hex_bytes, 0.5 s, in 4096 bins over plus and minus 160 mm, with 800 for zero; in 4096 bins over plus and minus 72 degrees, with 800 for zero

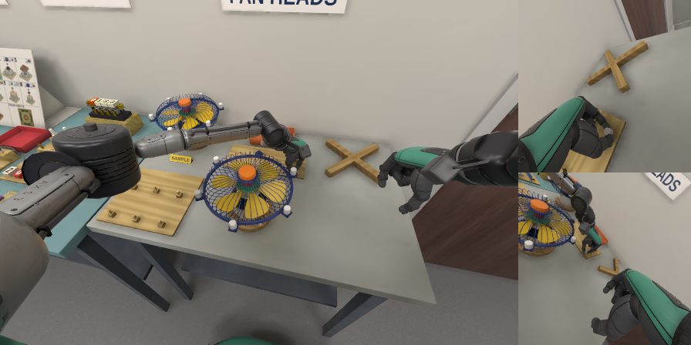R 259 339 266, 0 100 -1, -21 1 98, 32, tips 15 14 124, 15 79 125, 6 44 74, -10 40 66, -21 39 60. L 105 486 490, 0 100 -1, -74 0 -67, 2, tips 15 -34 124, 16 -58 125, 6 -44 68, -9 -40 60, -21 -39 54. Base. Head 13 42. Camera 511, -1 72 70, 100 2 0

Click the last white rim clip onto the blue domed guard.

800800800800800800A948008008008008008008008008008008008008008008007BB8A053D7FF8008AAFFF8008008008008008008017FE7D07F67EC7E57F97ED7E5800800800800800
